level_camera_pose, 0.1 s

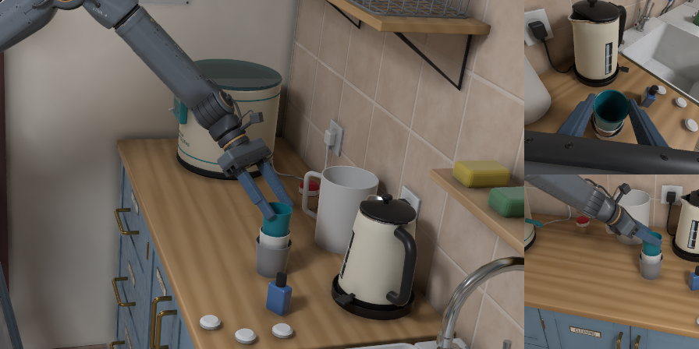R 117 784 1664, 61 66 -44, -58 0 -81, 63. Camera 948, 4 39 92, 99 -10 0
R529696666561566456442500419063

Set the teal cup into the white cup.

R529697666561566456442500419059
